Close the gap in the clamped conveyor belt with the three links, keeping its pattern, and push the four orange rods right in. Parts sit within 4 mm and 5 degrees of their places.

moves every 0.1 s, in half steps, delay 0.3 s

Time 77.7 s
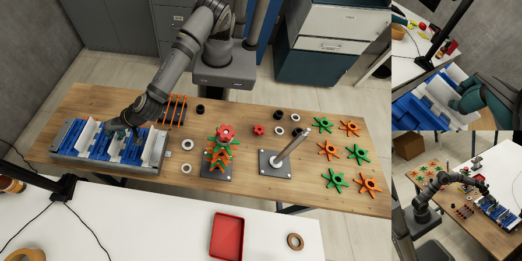C560 R431643327479598495403480514005t513532603i518550606m504550604e509571386

R532448552501500496500i500501499
R544464578502502491500t500498501m500500501
R555484593503502487500
R560506602504502485500m499500501
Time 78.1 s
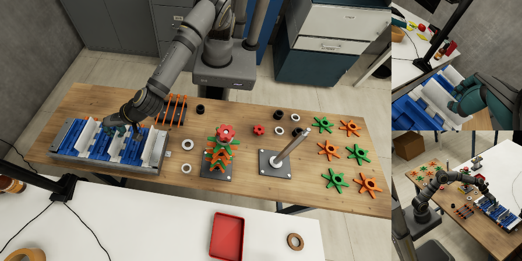C560 R433637328479598495403480514011t513529603i518553606m504552604e511567389

R562520604504502485500i500499500
R562534601504502485500
R560544597504502485500
R557552594504502485500
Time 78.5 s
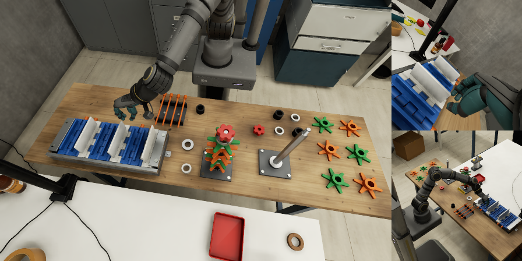C560 R442633343486599496402486514014t512527604i518553605m504552605e516555401

R555552590504502485500
R545544574505502488500
R534534557505502491500
R518520531
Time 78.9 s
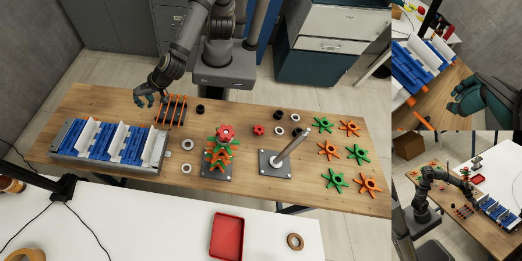C560 R454640361494600498401494515013t512526604i518553605m503552606e519548412

hold
hold
hold
hold
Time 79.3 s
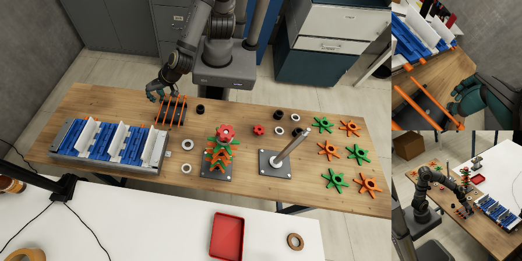C560 R461647372500600500401500516013t512526604i518552605m503552606e520546418

hold
hold
R497500500
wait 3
Rt499492500i500494500m500494500
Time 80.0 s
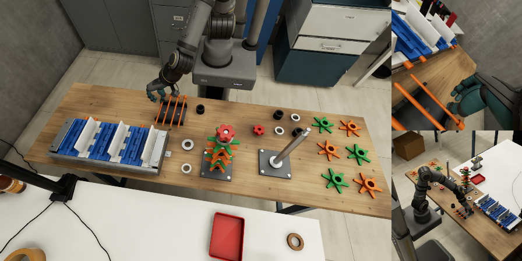C560 R461647372500600500401500516013t512526604i518552605m503552606e520546418

Rt499489500i499483492m501485492
Ri499484493
hold
Ri500496498
hold
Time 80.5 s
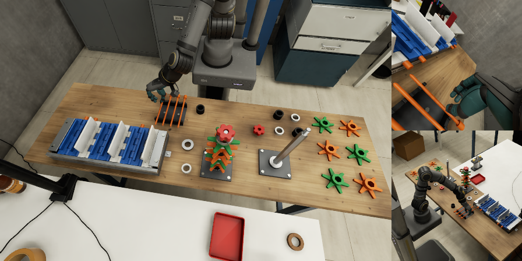C560 R461647373500600500401500516012t512521605i518546604m503546604e520546418

Ri500499499
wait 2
R498518499
R498534499
R500544500
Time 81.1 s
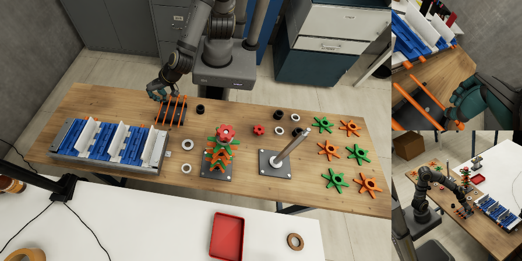C560 R461647372500600500401500516008t511516604i517535598m504537598e520546418

R501536498
R500522500
R500510500498500499500
hold
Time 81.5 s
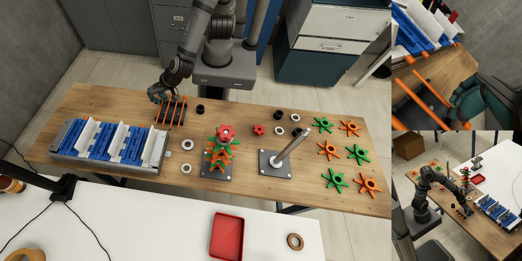C560 R461653372500600500401500516008t511516604i517535598m504537598e520548414

Ri500501501
Ri500502501
Rt501511500
Ri500503501
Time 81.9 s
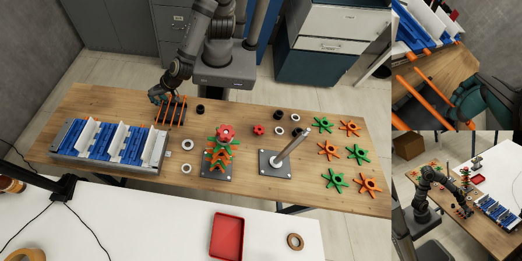C560 R461655372500600499401500516008t511516604i517534597m504537598e520549411

Rt501509500i500501501
Rt501508500
Rt502510498i500497499
Rt503513498i500495498m500499499
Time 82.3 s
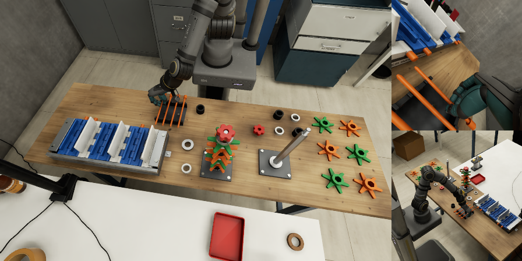C560 R461655372500600499401501516002t512522605i517537598m504538598e520549411

Rt503515496i499493496
Rt503515496i498491495m500498498
Ri498489493
hold
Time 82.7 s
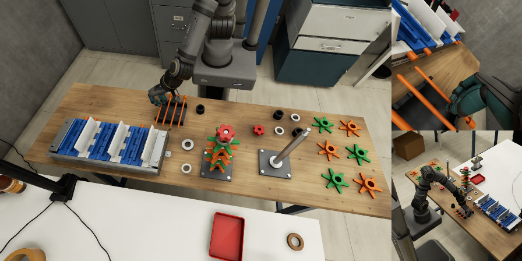C560 R461655373500600500401500516001t513524605i518537599m504538598e520549411

hold
R496480499
R486460501499500502500
R451460506493500502500
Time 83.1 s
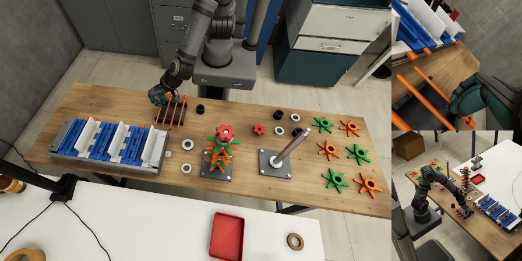C560 R461655373500600499401500516000t513524605i517535598m504537597e520549411

R417478512487500503500
R399502512483500502500
R404518506483500502500
R433532493
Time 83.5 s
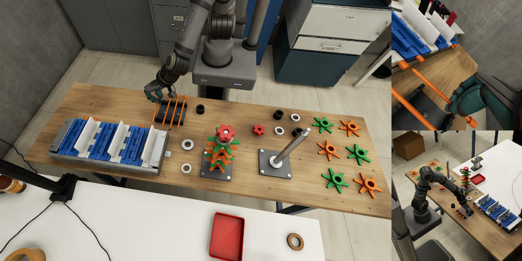C560 R457649373500600497401500516000t513524605i517535598m504537597e519547415

R463540485
R487532484499500502500
hold
hold
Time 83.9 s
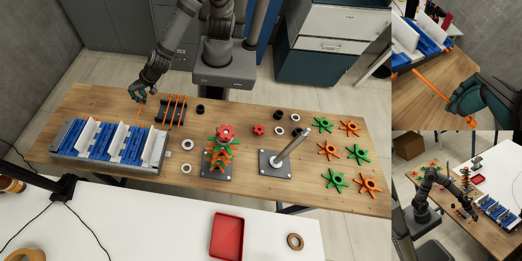C560 R441653374499599489401501516000t513524605i517535598m504537597e514550410

hold
R498504496492504501500
R495506491486506501500e503504490
R496508486483506502500e503508487
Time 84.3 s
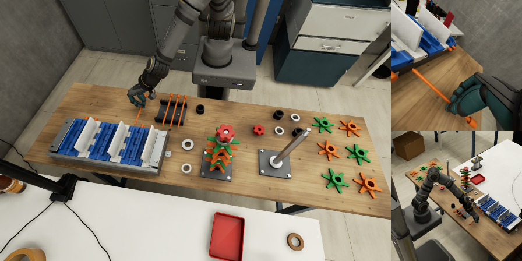C560 R440656372498599488401500516000t513524605i517535598m504537597e513553405

R496506483486504501500e504508485
R497506482489502501500
R497504482492502501500
hold
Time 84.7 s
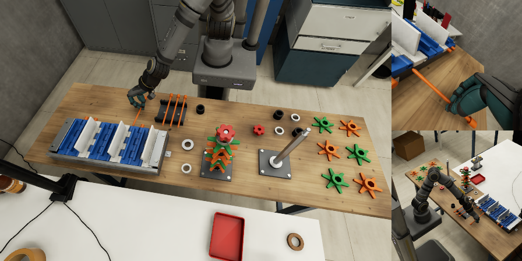C560 R440657370497598481402501519000t513524605i517535598m504537597e514554403

R499500494497500500500
hold
hold
hold
